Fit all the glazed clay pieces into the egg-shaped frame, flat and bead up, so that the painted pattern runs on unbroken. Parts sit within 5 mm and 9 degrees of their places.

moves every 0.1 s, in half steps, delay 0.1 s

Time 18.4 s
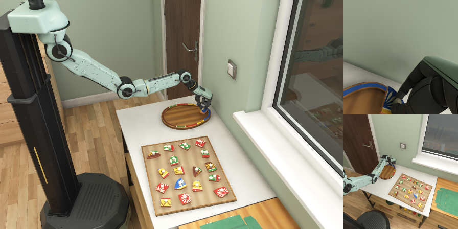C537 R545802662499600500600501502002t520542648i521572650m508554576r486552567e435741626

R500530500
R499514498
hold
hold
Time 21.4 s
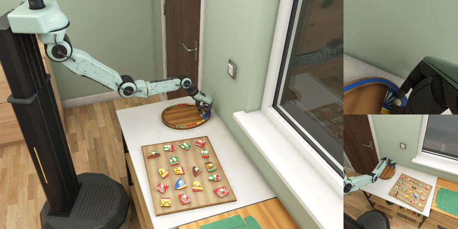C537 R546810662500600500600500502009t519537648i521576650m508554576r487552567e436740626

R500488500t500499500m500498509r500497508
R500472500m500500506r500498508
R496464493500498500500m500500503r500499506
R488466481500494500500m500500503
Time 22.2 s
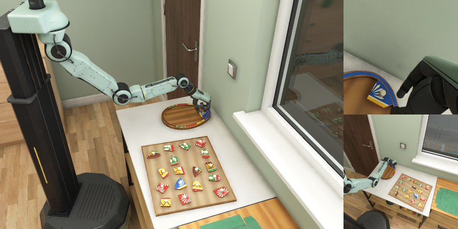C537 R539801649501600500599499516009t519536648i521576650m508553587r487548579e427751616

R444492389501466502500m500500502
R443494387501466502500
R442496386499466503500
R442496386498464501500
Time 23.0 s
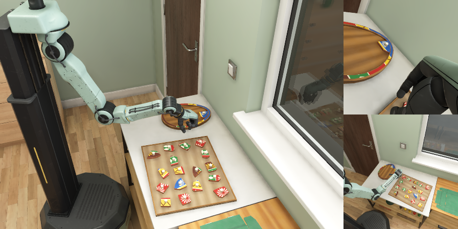C537 R514798600501600500577499564009t519536648i521576650m508552589r487548579e411761592

R442504386499464503500
R444506385499466503500
R444508385499466503500
R444508385499464503500
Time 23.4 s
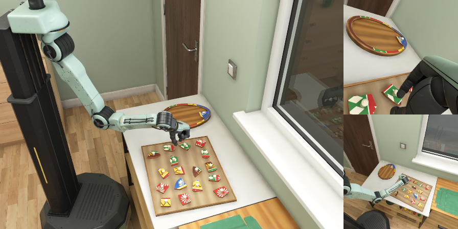C537 R502799576501600500558499582010t519536648i521576650m508552589r487548579e411759582

R443508387499464503500
R443508387499466503500
R448508396499470503500
R455508411499472503500
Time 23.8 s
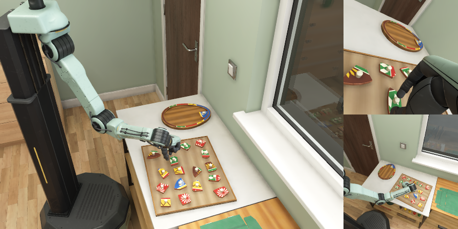C537 R490801552501600501535499594010t519536648i521576650m508552589r487548579e413755569

R469508433498478501500
R480510456498488501500
R488516477499494503500
R496520491
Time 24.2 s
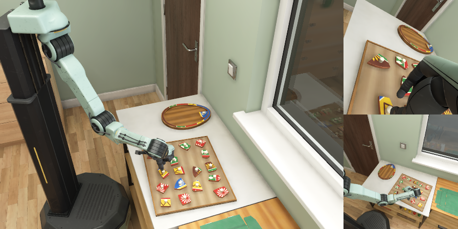C537 R484804542501600501524499597010t519536648i521576650m508552589r487548579e415751563

R499516498
R500508500498500501500
hold
hold
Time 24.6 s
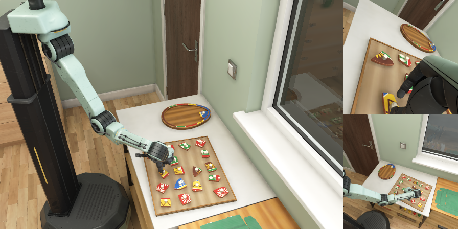C537 R484806541500600500524500597010t519536648i521576650m508552589r487548579e415751563

hold
R500502500
Re500490500
Re500480500
Re500470500
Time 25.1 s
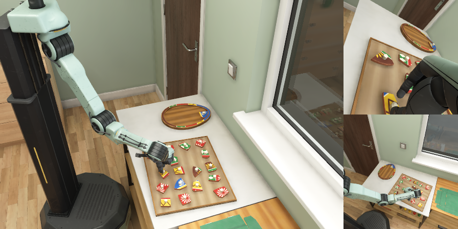C537 R484806541500600500524500597010t519536648i521576650m508552589r487548579e415749563

Re500466500
Re500466500
R500500500e500468500
Re500472500
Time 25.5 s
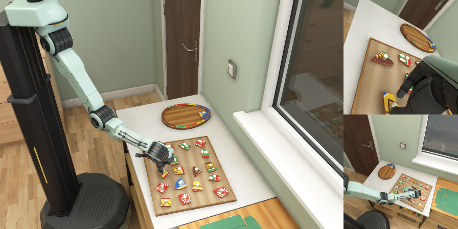C537 R484806541500600501524500597010t519536648i521576650m508552589r487548579e415742563

R500498500
Re500492500
hold
hold
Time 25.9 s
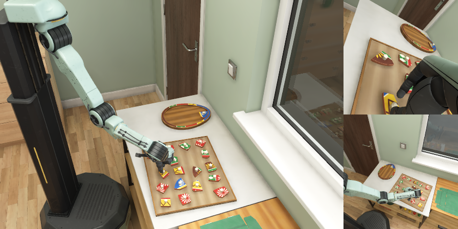C537 R484806541500600500524500597010t519536648i521576650m508552589r487548579e415739563

hold
hold
R503502501500492500500
R503506501500478500500
R504508500500472500500
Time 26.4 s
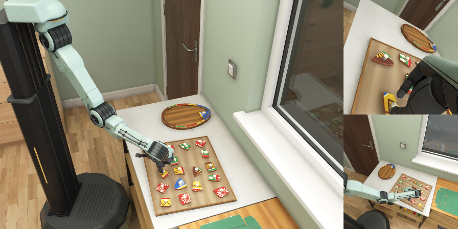C537 R484807541500600500519500598010t519536648i521576650m508552589r487548579e418737562

R504508500500472500500
R503508501500470500500
R500508500499470498500
R500508500497472499500
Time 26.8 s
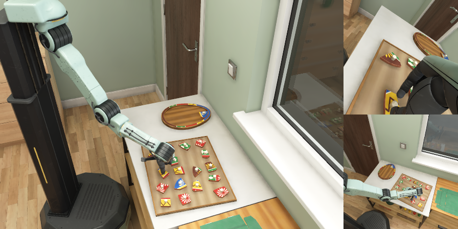C537 R485809541500600501497499600010t519536648i521576650m508552589r487548579e424732560

R500508500498472501500
R500508500500470500500
R500508500500472500500
R500506500500480500500
